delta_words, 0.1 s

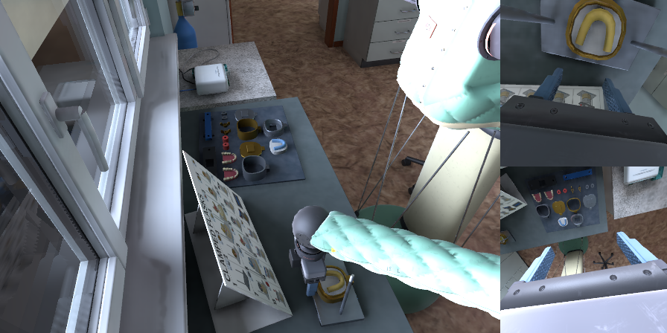R -36 272 1173, 0 100 0, -16 0 99, 110. L 107 805 434, 0 100 0, 13 0 -99, 71. Camera 882, -3 69 72, 100 4 0

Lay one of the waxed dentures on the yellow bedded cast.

R left 1 tipaway 0 L left 49 down 1 away 25 tipaway 0
